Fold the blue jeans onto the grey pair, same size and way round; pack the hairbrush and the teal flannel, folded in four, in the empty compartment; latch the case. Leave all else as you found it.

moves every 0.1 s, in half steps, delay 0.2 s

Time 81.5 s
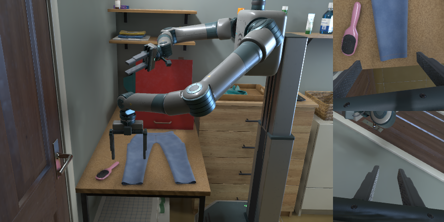C520 R454568583436522427511408462043e507547717 L460662543500600500600500506128e530576499

Re532608487
Re536606481
Re537604474
Re540602468
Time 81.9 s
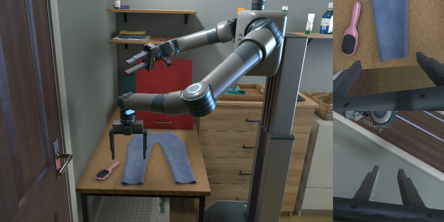C520 R454567583436523427511408462043e512564716 L460662543500600500600500506128e530576499

Re543602461
R502496502e546600453
Re548598444
Re552594438
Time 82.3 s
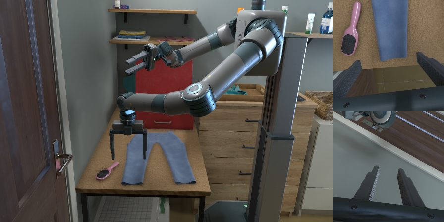C520 R454567583436522427512408462043e518581710 L460662543500600500600500506128e530576499

Re554592429
Re557586421
Re560582412
Re563574404
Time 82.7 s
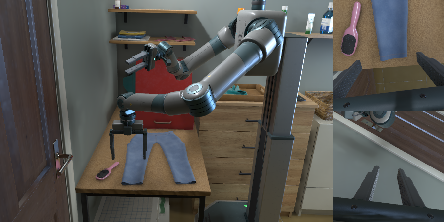C520 R454567583436522426512408462043e527597699 L460662543500600500600500506128e530576499

Re563568396
R501498504e565560389
Re565550381
Re560536386
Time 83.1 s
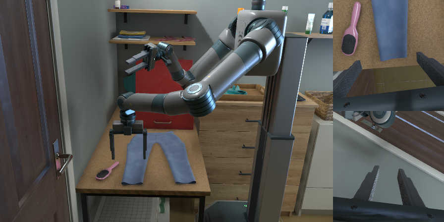C520 R454567583436522426512408462043e538609682 L460662543500600500600500506128e530576499

hold
hold
hold
hold
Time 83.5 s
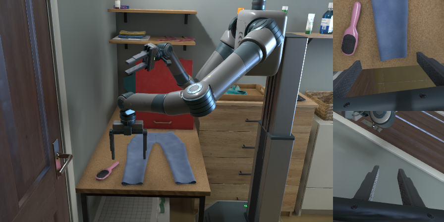C520 R454567583436522426512408462043e545614668 L460662543500600500600500506128e530576499

hold
hold
R503504506502504498500
R504516514501506494500 L502500502500500500494
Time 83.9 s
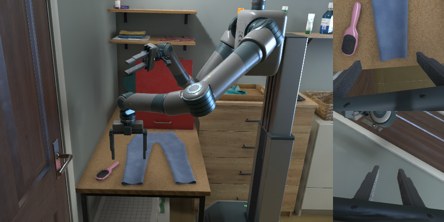C520 R454567584436522427512408462043e545614668 L460662543500600500600500506128e530576499

R504536528504510487500e516510496 L502502502
R502554540505514481500e522514497 L502506502500500500494
R501572550506518475500e526516498 L502508502
R502584556508520471500e526516500 L502510502500500500494
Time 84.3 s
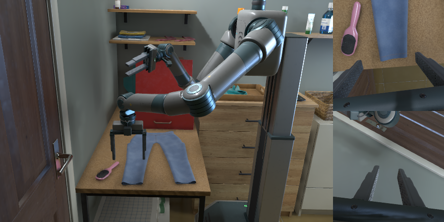C520 R454573587434528430504408460043e548615667 L460662543501600500600499506116e530576499

R503592562509522468500e526516500 L502512502
R503594564511522468500e524514500 L502512502500500500494
R503594564511524468500e520512501 L502512502
R503594564511524468500e518510501 L502510502500500502494
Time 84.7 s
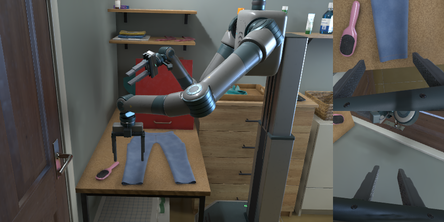C520 R454588597432542440483412457043e553618667 L460665543501600500600499506104e530577500

R505594564511524466500e514508502 L502512502
R506594566509522466500e512506502 L502512502500500500494
R505594564509522466500e510506501 L502512502
R506594566511524468500 L503510504498500500494
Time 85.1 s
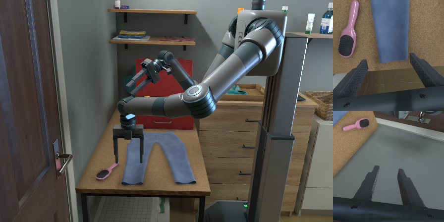C520 R455604607435559452460420455043e557620668 L460667543500600500600500506092e530578501

R508592566511524468500 L503510504
R509592563511524466500 L502512502500500500494
R509592563509524466500e498500500 L502512502500500500500
R509592563511522466500e496498499 L502512502500500500494
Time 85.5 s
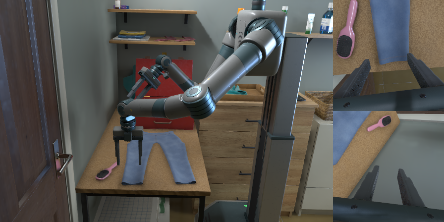C520 R456620618442573464440432458043e558621669 L460670543501600500600499506080e530579502

R510592565511522468500e496498499 L502512502
R509590563511522468500 L502512502500500500494
R510590565509524468500 L502512502
R511588563509524468500 L502510502500500500494
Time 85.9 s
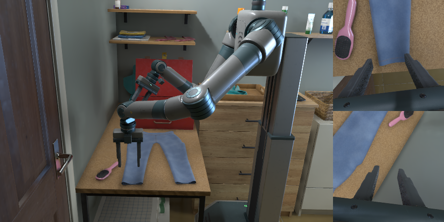C520 R457637628453585476423448463043e558621669 L460672543501600500600499506068e530580503

R512590565511524466500 L502510502
R511588563511524466500 L502510502500500502494
R511588563511522466500 L502512502
R511586561509522468500e472484500 L502512502500500500494
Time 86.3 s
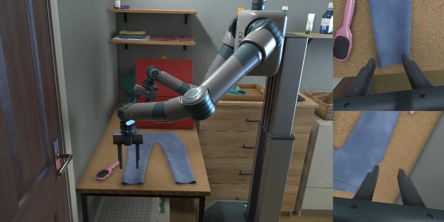C520 R458652639469594487410466473043e556620670 L460674543501600500600499506056e530581503

R513588563509522468500e469482498 L502512502
R513586561509522468500 L502512502498500500495
R512578557510522470500 L502510502
R511568549508520475500 L502508502
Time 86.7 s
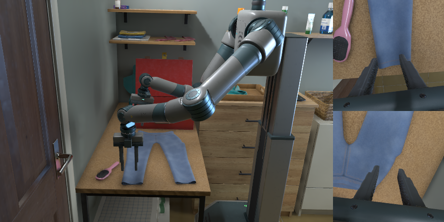C520 R460668649486599495402486484043e551618671 L460677543501600500600499506045e531582504

R509550537507514481500 L502506502
R508534525504508487500
R504516516
R503506508502502498500
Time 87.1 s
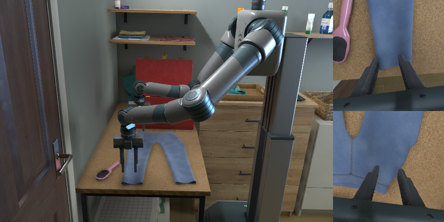C520 R461678656499600500400499493043e546615671 L460679543500600500600500506045e531583505

hold
hold
hold
hold
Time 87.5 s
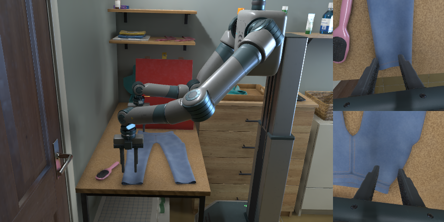C520 R462679657501600501400501494043e545614672 L460679543500600500600500506045e531583505

hold
hold
R500498502
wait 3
R498502500 L500502502
R493506497 L496506503
R483514494 L490514501
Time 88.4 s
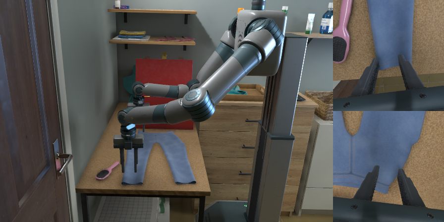C520 R461679657501600501400501494043e545614672 L460679543500600500600500506045e531583505

R476522491 L484522500
R473528492 L482528501
R477530493 L484530502
R483528496 L492528501
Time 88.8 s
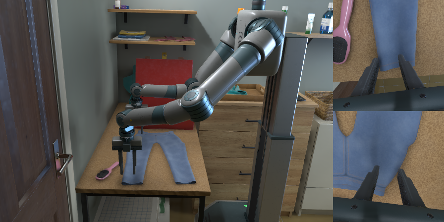C520 R458683655501600501400501494043e541611670 L457683543501600500600499506045e529584509

R494526499 L498524502
R500522500 L502522500
R502520502 L502520502
R502516502 L502516502
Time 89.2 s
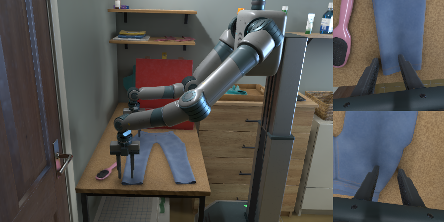C520 R455688655501600501400501494043e538609670 L456687543501600500600499506045e528586513

R502514502 L502512502
R502508502 L502506502
R502504502 L502504502
hold
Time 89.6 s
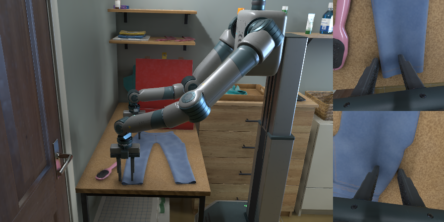C520 R455690654501600501400501494044e538608670 L456690543501600500600499506045e528587514

hold
hold
R506502501500500500497 L506502501500500500495
R510502501 L508502501500500500489
